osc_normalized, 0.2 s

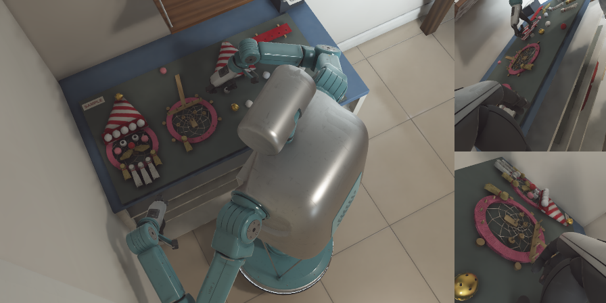R 450 -214 52, 0 0 -100, 69 72 0, 23, tips 16 19 107, 17 71 107, 6 44 74. L 330 310 107, 0 0 -100, -50 87 0, 96, tips 15 12 123, 21 -106 124, 4 -106 125. Base. Camera -78 497 1553, 23 -32 -92, -84 -55 -2

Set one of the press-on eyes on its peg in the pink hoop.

[0.006, -0.144, -0.057, 0.000, -0.002, -0.039, 0.56, -0.001, 0.004, -0.004, 0.001, -0.008, -0.001, 0.000, 0.000, 0.000, 0.000, 0.000, 0.000, 0.000, 0.000, 0.000, -1.00, 0.000, 0.000, 0.000, 0.000, 0.000, 0.000, 0.000, 0.000, 0.000, 0.000, 0.000, 0.000]
